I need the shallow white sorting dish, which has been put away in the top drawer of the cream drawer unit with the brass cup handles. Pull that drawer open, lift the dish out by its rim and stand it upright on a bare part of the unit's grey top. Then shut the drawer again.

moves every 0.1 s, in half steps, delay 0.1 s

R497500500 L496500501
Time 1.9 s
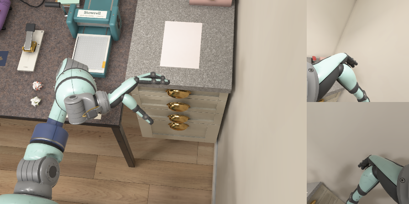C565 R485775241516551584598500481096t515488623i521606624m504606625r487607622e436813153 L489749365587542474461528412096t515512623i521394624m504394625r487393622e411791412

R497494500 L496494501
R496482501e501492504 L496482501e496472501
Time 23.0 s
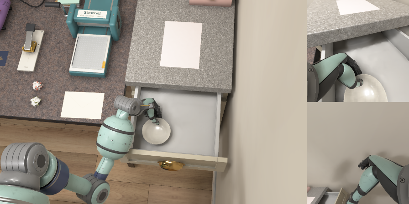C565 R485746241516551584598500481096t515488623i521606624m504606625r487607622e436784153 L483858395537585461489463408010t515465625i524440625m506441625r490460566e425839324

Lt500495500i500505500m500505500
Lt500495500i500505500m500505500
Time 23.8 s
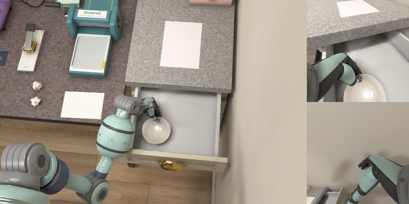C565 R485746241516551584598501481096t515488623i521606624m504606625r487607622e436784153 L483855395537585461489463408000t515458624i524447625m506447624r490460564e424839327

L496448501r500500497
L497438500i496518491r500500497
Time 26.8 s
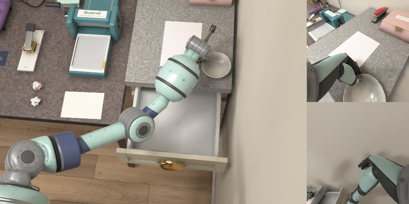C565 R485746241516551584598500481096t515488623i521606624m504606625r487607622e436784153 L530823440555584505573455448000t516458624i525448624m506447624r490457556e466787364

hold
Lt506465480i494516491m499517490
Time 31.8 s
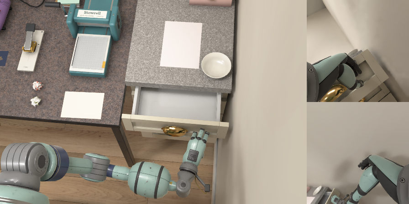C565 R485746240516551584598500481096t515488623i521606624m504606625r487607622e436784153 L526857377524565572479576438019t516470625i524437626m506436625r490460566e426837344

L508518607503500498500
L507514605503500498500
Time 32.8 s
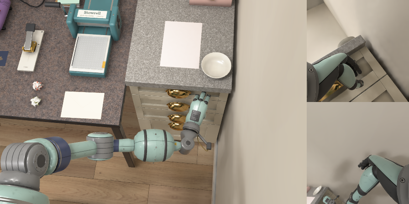C565 R485746240516551584598500481096t515488623i521606624m504606625r487607622e436784153 L531861415525563574479578441017t516470625i524437626m506439624r490460566e431829361

hold
Lm500495502
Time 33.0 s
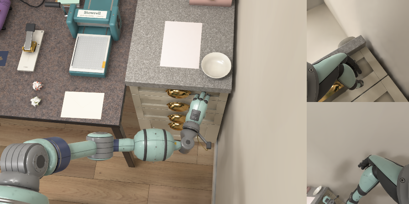C565 R485746240516551584598500481096t515488623i521606624m504606625r487607622e436784153 L531861415525562574480578441017t516470625i524437626m506440624r490460566e431829361

Lt499499500
L496500491t499503500i500497500m500490502
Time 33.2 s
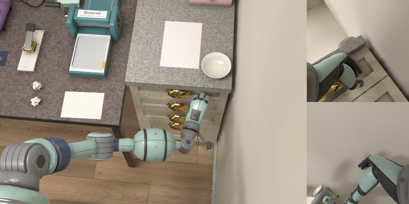C565 R485746240516551584598500481096t515488623i521606624m504606625r487607622e436784153 L531861415525562574480578441016t515470625i524437626m506440624r490460566e431829361

L493496468t500506500i500493500m500485502
L492484443t500509500i500491500m500485501
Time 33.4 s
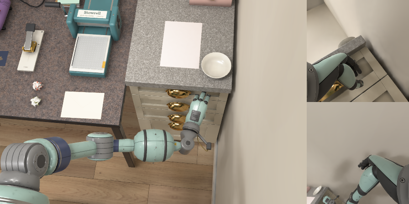C565 R485746241516551584598500481096t515488623i521606624m504606625r487607622e436784153 L530861414525563574480578441022t515472625i524435626m506433626r490460566e430829361

L488474428t500511500i500490500m500491500
L487466424i500493500
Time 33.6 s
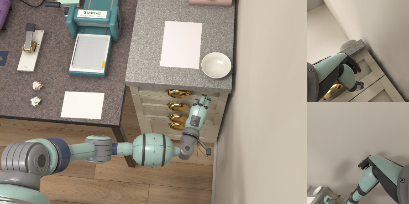C565 R485746241516551584598500481096t515488623i521606624m504606625r487607622e436784153 L529858405525563574480578441039t515479625i524427626m506423626r490460566e428832357

L490460424m500500499
L490464437
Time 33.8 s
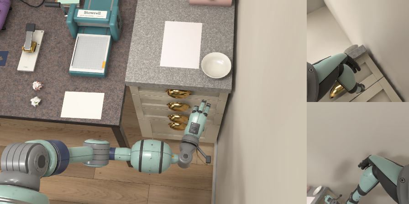C565 R485746241516551584598500481096t515488623i521606624m504606625r487607622e436784153 L528854396525563574480578440045t515483625i524424626m506422626r490460566e426833354

L491472452
L494482469
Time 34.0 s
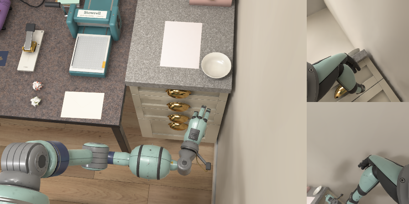C565 R485746241516551584598500481096t515488623i521606624m504606625r487607622e436784153 L528851391525563573480578440045t515484625i524423626m506423625r490460566e425834352

L498490487
hold
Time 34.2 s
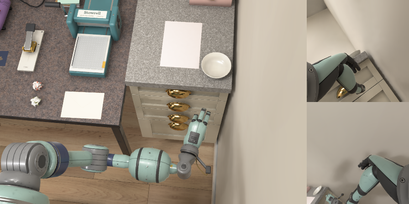C565 R485746241516551584598500481096t515488623i521606624m504606625r487607622e436784153 L528850389525563574480578440045t515484625i524423626m506423625r490460566e425835351

L497498502
hold
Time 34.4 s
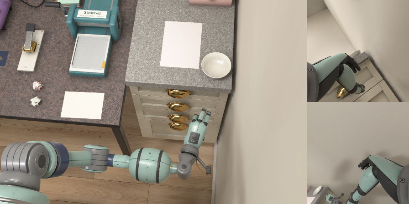C565 R485746241516551584598500481096t515488623i521606624m504606625r487607622e436784153 L528850389525563574480578440045t515484625i524423626m506423625r490460566e425835351

hold
hold
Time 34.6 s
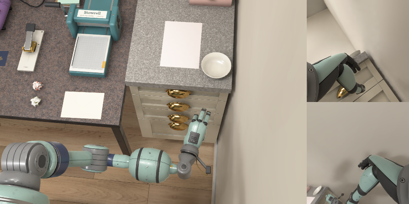C565 R485746241516551584598500481096t515488623i521606624m504606625r487607622e436784153 L527850389525563574480578440045t515484625i524423626m506423625r490460566e425835351

L497496500
hold
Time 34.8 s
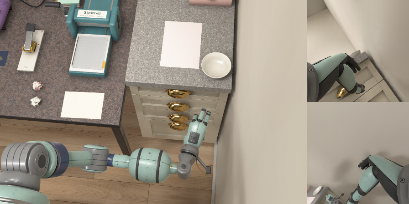C565 R485746241516551584598500481096t515488623i521606624m504606625r487607622e436784153 L527850389525563574480578440045t515484625i524423626m506423625r490460566e425835351

hold
hold
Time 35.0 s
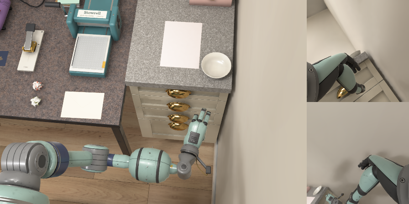C565 R485746241516551584598500481096t515488623i521606624m504606625r487607622e436784153 L528850389525563574480578440045t515484625i524423626m506423625r490460566e425835351

done
